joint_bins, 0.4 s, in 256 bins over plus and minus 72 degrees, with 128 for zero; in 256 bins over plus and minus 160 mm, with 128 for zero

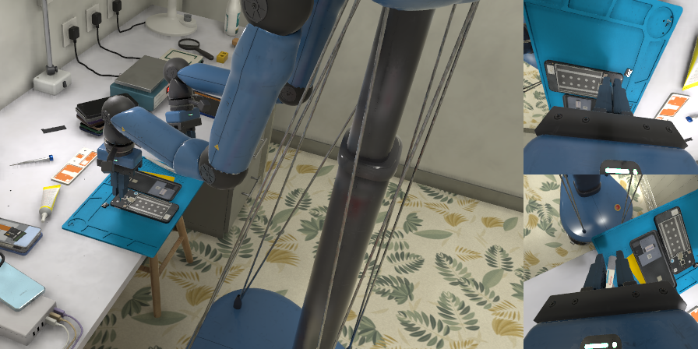R joints 1 -1 89 20 -108 14, 349 -146 62, -34 33 -88, 25 93 26, 22. L joints -22 5 86 0 -91 -67, 438 68 58, 0 0 -100, 100 1 0, 6. Torso joints 758. Base. Camera -130 1092 989, 17 -79 -59, -94 -30 13

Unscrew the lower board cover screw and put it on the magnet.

128 128 128 128 128 128 59 126 127 129 128 128 46 0 128 128 128 128
